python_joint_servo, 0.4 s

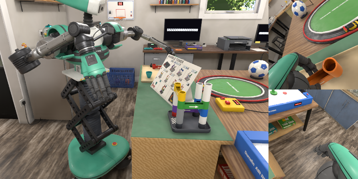R joints 77 63 -48 92 -110 91 -123, 560 -348 1074, -8 33 -94, 85 -47 -24, 96, tips 15 -12 123, 21 106 124, 4 106 125, -13 107 122, -28 104 102. L joints 86 99 -114 58 107 -26 5, 290 813 827, -1 -1 -100, -67 -75 1, 21, tips 15 -27 124, 24 -63 125, 7 -64 125, -10 -40 58, -21 -40 52. Torso joints 256. Base. Camera 1064 -788 1338, -58 71 -38, 77 63 0
right.servo_j([1.349, 1.097, -0.834, 1.602, -1.921, 1.583, -2.148])
right.gripper.move(0.096)
right.move_thumb(0.015, -0.012, 0.123)
right.move_index(0.021, 0.106, 0.124)
right.move_middle(0.004, 0.106, 0.125)
right.move_ring(-0.013, 0.107, 0.122)
right.move_little(-0.028, 0.104, 0.102)
left.servo_j([1.509, 1.720, -1.993, 1.017, 1.873, -0.454, 0.089])
left.gripper.move(0.021)
left.move_thumb(0.015, -0.027, 0.124)
left.move_index(0.024, -0.063, 0.125)
left.move_middle(0.007, -0.064, 0.125)
left.move_ring(-0.010, -0.040, 0.058)
left.move_little(-0.021, -0.040, 0.052)
torso.move(0.256)
base.move(0.000, 0.000, 0.000)

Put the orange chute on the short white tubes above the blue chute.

left.servo_j([1.431, 1.885, -1.599, 1.428, 1.280, -0.779, 0.694])
left.gripper.move(0.006)
left.move_thumb(0.017, -0.045, 0.119)
left.move_index(0.023, -0.053, 0.123)
left.move_middle(0.006, -0.055, 0.122)
left.move_ring(-0.011, -0.042, 0.056)
left.move_little(-0.021, -0.041, 0.052)
